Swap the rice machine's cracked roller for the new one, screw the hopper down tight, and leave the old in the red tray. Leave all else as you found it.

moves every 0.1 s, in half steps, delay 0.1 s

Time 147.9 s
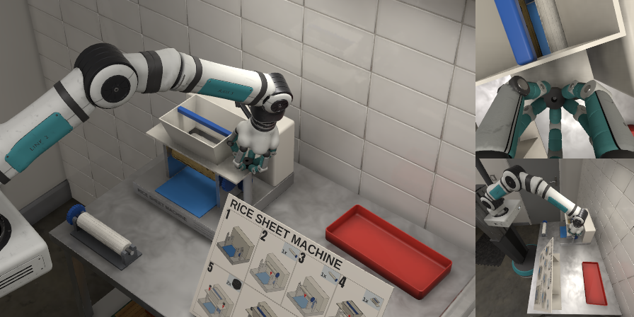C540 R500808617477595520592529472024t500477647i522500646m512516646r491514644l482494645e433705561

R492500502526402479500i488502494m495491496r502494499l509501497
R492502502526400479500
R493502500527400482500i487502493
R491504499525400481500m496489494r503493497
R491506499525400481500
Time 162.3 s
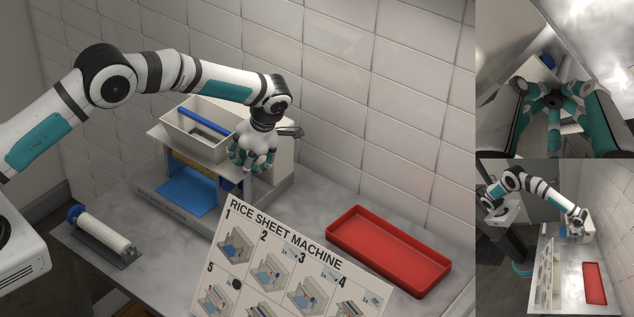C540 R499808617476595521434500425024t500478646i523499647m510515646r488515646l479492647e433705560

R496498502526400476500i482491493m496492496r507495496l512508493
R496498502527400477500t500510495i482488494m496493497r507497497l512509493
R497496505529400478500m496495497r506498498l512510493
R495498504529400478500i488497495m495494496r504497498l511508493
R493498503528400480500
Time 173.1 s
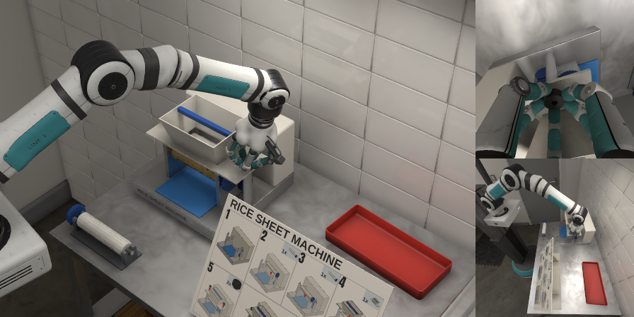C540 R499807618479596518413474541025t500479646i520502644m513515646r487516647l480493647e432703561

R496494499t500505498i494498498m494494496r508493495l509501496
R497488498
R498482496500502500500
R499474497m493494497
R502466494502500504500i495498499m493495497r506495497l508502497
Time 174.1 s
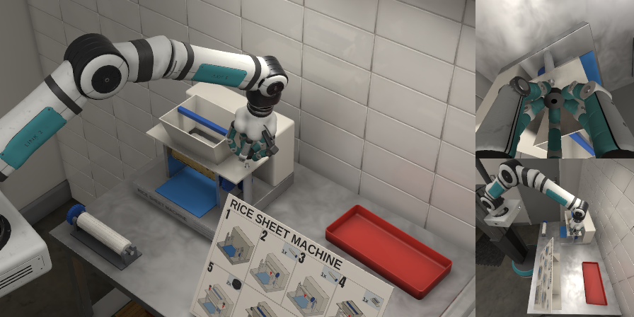C540 R500799617481597517419475553025t500478647i521501646m513515646r489515647l480492647e430699560

R533506469491536499500t500507497
R547522455488558499500i493500497
R555544447484574499500r505494496l510502496
R545572455484584499500
R533592469485590497500
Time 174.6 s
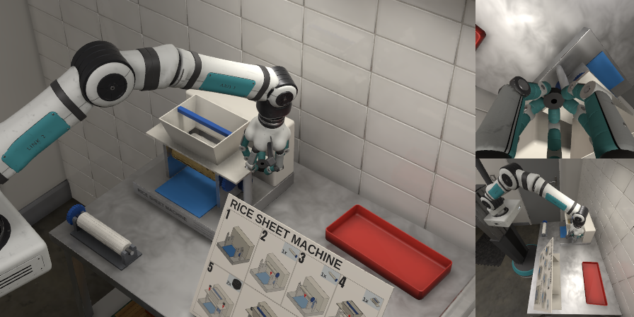C540 R510805609487598514447482583024t500477647i520501645m512515646r488515646l480492647e433703558

R519604479486588496500
R512608486489580495500
R507606490493560496500
R504602493496538495500
R501584496498520496500
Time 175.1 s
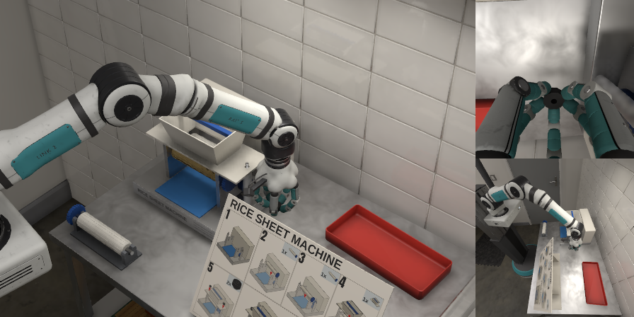C540 R516833603498600508518493598024t500477647i520501645m512515646r488515646l480492647e439717560

R498562499m493496497r505494497
R498540499
R498526499
R498512499
hold
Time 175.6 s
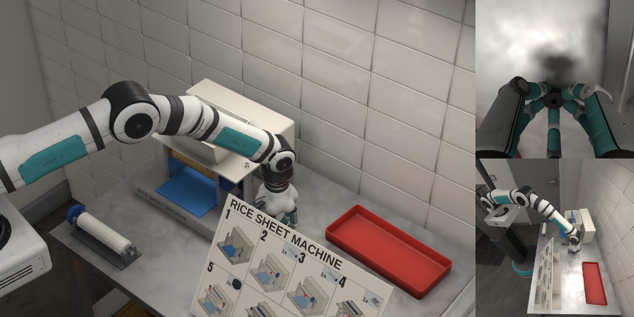C540 R517850603500600507527493596025t500477647i520501645m512515646r488515647l480492647e442727562

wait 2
Rt500504499i497499499m497498499r502497498l506501498
Rt500499500i499500500m500499500r500499500l501500500
Ri501500500m500501500r500501500l499500500
Rm500501500r500501500
Rt500499500i501499500m500501500l499500500
Ri501499500m501501500r499501500
Rt500495499i505497500m503505499r497505499l495498499
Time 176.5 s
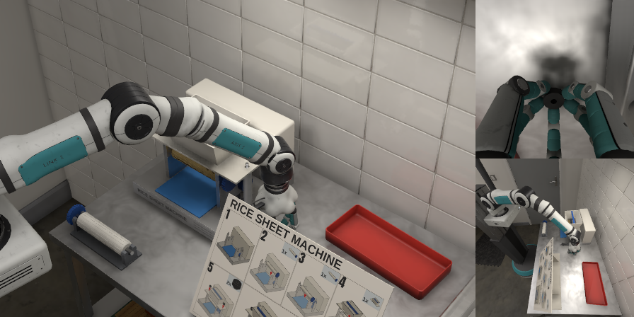C540 R517850603501600507527493596029t500475648i522501645m513517647r486516647l478491648e442728562

Rt500493499i508493501m505507500r495509500l492498499
Rt500491499i510491501m506510500r494511500l490498499
Rt500494500
Rt500497500i504495500
Ri502497500l498500500
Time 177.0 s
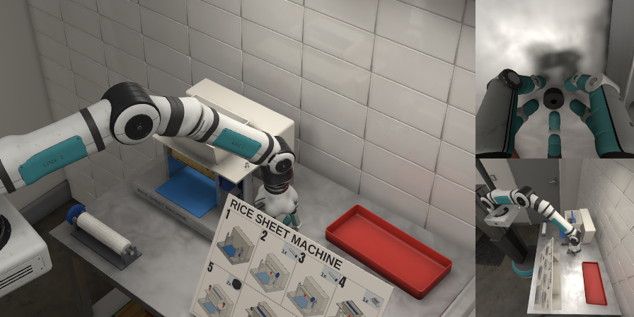C540 R517850603501600507527493596050t500466647i531492646m519526646r480527647l469489647e442728562

hold
hold
R499480497t500504500i497501500m499498500r503497500l503501500
R499460497t500505500i496501500m498497500r503496500l505502500
R497438498500502500500t500505500i496501500m498497500r503495500
R497420498500506500500t500501500i499500500m499499500r501499500l501501500
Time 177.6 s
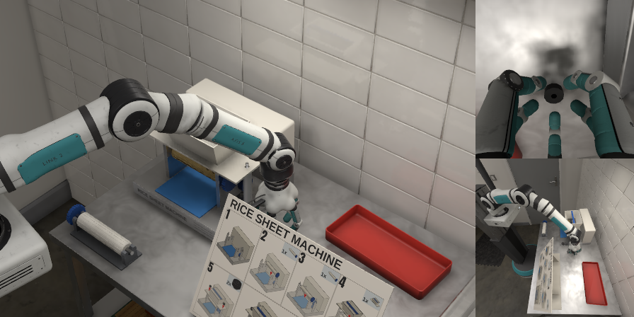C540 R517846603501600507527493596047t500469647i530490646m519526646r482526647l470490647e441725561

R498402499498520499500t500504499i495501499m497496499r504495498l505502498
R498390499496536499500t500501500i499500500m500499500r501499500l502500500
R498386499494544498500r501498500l502500500
R498386499495546497500t500504499i495502498m497496498r503496498l505502498
R497386501495548497500t500500501i500500501m500500501r499501500l499500500
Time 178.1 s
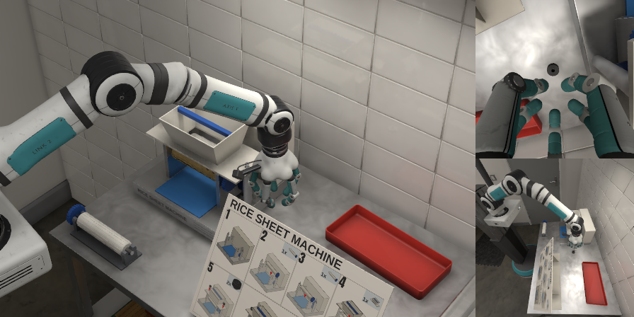C540 R517820602504600504549495587040t500472646i527491646m517523646r484522647l474491646e435707559

R493386503496548495500t500499501i500500501m500500501
R485390512497552493500t500498500r498503501
R471396522497558493500t500499500
R453410538498562492500
R438428553497562491500
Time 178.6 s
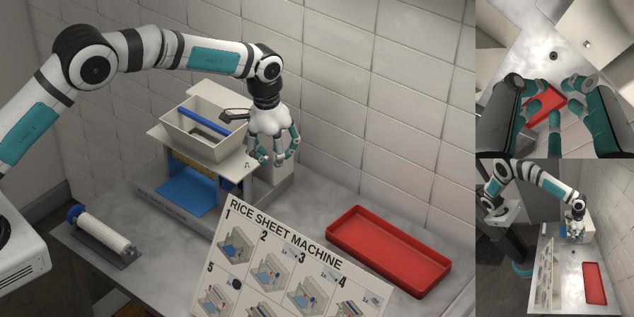C540 R513789605510600498584493553040t500472647i527491647m517523647r484522646l473491646e424691558

R426452564497560491500
R419472571499556490500
R413488572502550489500
R413498572502548489500
R416504571502548489500
